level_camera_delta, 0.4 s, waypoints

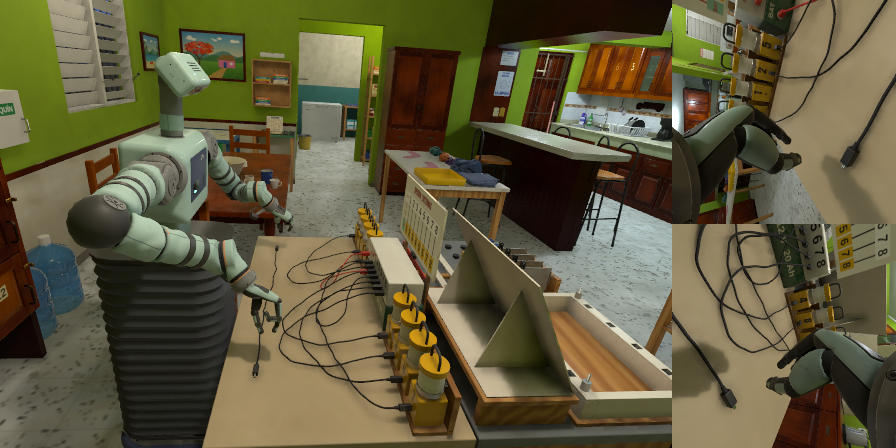R -126 576 743, 10 91 -40, 97 0 23, 9, tips 13 24 105, 13 54 105, 5 36 63. L -165 585 1381, 1 90 44, -100 -2 8, 9, tips 13 -24 105, 13 -54 106, 5 -36 63. Base. Camera 676, 2 37 93, 100 -6 0

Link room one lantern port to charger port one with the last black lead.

R475546461500518501501t500500500i500501500m500500500 L467535489499483497501t500500500i500500500m500500500 B500500500
